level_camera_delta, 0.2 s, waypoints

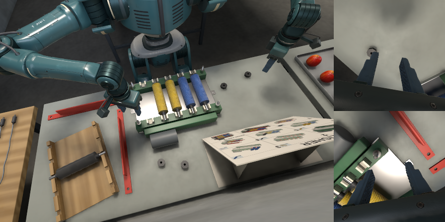R -174 537 285, 0 100 1, -96 0 28, 54. L 387 525 472, 0 100 0, -60 0 -80, 38. Base. Camera 1491, -6 89 46, 100 7 0

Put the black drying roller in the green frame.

R449508452500529501500 L500500500
